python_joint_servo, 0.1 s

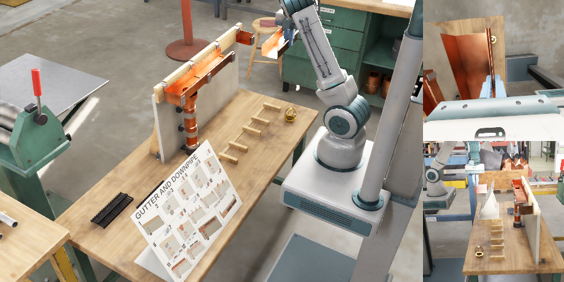R joints 6 32 -58 93 29 71 21, 411 -367 455, 0 0 -100, -100 0 0, 7. Torso joints 601. Base. Camera -152 1072 1211, 43 -64 -64, -85 -53 -4
arm.servo_j([0.101, 0.565, -1.008, 1.623, 0.498, 1.235, 0.368])
arm.gripper.move(0.007)
torso.move(0.601)
base.move(0.000, 0.000, 0.000)

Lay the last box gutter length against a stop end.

arm.servo_j([0.100, 0.565, -1.008, 1.621, 0.499, 1.236, 0.369])
arm.gripper.move(0.000)
base.move(0.039, 0.000, 0.000)
